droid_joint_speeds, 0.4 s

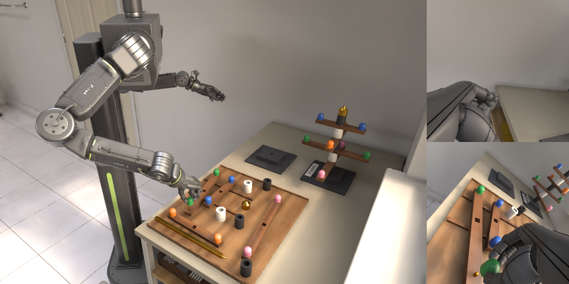R joints -57 37 23 118 71 -39 -47, 225 -359 82, 0 0 -100, 86 51 0, 16, tips 12 24 105, 20 53 106, 5 52 105, -8 35 48, -18 35 43. L joints -40 14 13 134 21 -36 76, 369 259 201, 61 -61 -51, -63 -76 15, 81, tips 13 10 103, 18 -89 104, 3 -90 105, -11 -90 102, -24 -88 86. Torso joints 878. Base. Camera 257 -1151 742, 5 87 -49, 100 -6 -1

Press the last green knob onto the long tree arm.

[0.12, 0.04, -0.13, -0.20, 0.15, -0.01, -0.11, 0.98, 0.000, 0.000, 0.000, 0.000, 0.000, 0.000, 0.000, 0.000, 0.000, -0.001, 0.003, -0.003, 0.000, 0.000, 0.000, 0.00, 0.00, 0.00, 0.00, 0.00, 0.00, 0.00, 0.00, 0.000, 0.000, 0.000, 0.000, 0.000, 0.000, 0.000, 0.000, 0.000, 0.000, 0.000, 0.000, 0.000, 0.000, 0.000, 0.000, 0.000, 0.000, 0.000]
